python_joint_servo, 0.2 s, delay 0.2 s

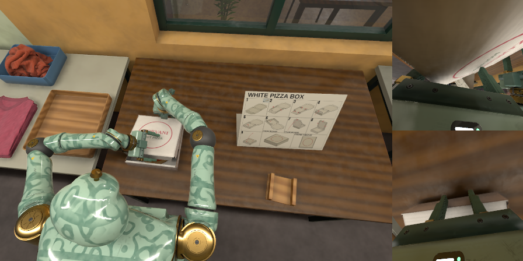R joints 108 4 -115 55 -95 75 30, 651 -30 43, 14 10 -99, -4 -99 -10, 49. L joints 89 36 -84 122 87 -64 8, 453 -12 99, 18 -62 -76, 97 -3 25, 105. Torso joints 229. Base. Camera 130 -255 997, 43 6 -90, 8 -100 -3
right.servo_j([1.882, 0.068, -2.002, 0.961, -1.654, 1.312, 0.520])
right.gripper.move(0.049)
left.servo_j([1.549, 0.628, -1.471, 2.129, 1.523, -1.111, 0.140])
left.gripper.move(0.105)
torso.move(0.229)
base.move(0.000, 0.000, 0.000)

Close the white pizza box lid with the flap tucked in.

right.servo_j([1.882, 0.068, -2.002, 0.958, -1.654, 1.312, 0.519])
left.servo_j([1.544, 0.611, -1.486, 2.060, 1.673, -1.114, 0.091])
left.gripper.move(0.110)
